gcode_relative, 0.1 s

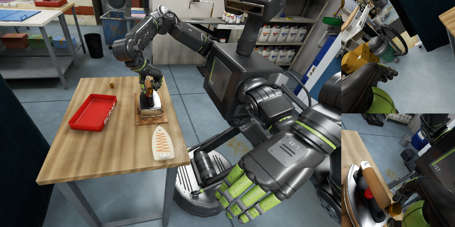R 399 -20 1011, 0 0 -100, -87 -50 0, 33, tips 15 23 124, 24 70 125, 6 70 126, -10 40 66, -21 39 60. L 270 480 1099, 1 0 -100, -97 -26 -1, 96, tips 15 12 123, 21 -106 124, 4 -106 125, -13 -107 122, -28 -104 102. Base. Camera 462 596 1406, -20 -73 -65, -98 20 6

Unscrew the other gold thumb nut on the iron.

T1 G91 G1 X0.3 Y0.2 Z-0.2 A0.2 B-0.4 C-11.8 S32.6
